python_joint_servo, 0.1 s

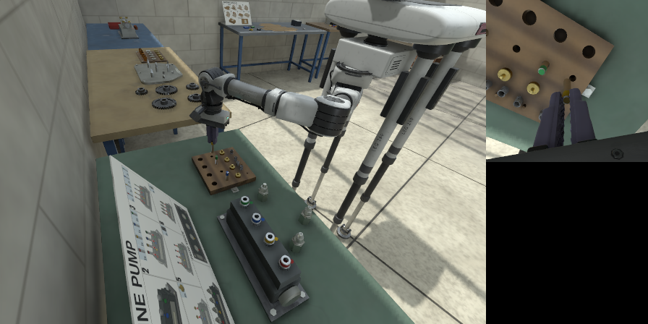R joints -30 100 88 101 80 90 75, 716 -179 109, 0 0 -100, 57 -82 0, 9. Torso joints 584. Base. Camera 1063 439 596, -49 -60 -64, -81 58 8
arm.servo_j([-0.530, 1.747, 1.544, 1.760, 1.392, 1.566, 1.307])
arm.gripper.move(0.009)
torso.move(0.584)
base.move(0.000, 0.000, 0.000)

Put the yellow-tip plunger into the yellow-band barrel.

arm.servo_j([-0.614, 1.786, 1.488, 1.753, 1.343, 1.616, 1.385])
arm.gripper.move(0.001)
